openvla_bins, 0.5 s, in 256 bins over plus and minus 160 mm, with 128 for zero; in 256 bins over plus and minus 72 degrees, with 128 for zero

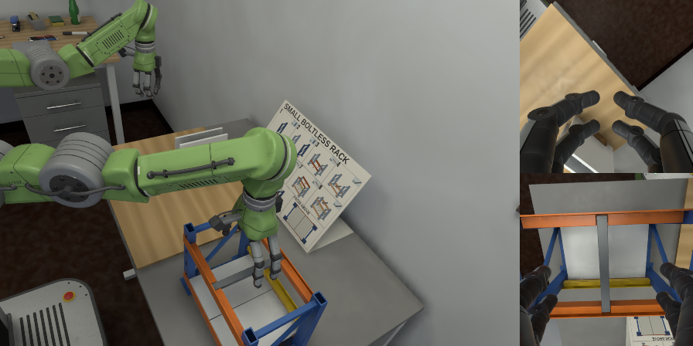R -22 159 735, -13 75 65, -51 -62 60, 119, tips 18 -68 147, 18 67 147, -18 67 147, -18 -67 147. L -379 -277 1231, -14 74 66, 22 -62 75, 14, tips 18 15 147, 18 -15 147, -18 -15 147, -18 15 146. Base. Camera 872, 13 -74 -65

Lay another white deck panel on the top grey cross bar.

128 128 128 128 128 128 255 128 128 128 128 129 127 128 130 127 128 127 127 200 190 112 135 90 95 27 128 128 128 128 128 128 128 128 128 128 128 128 128 128 128
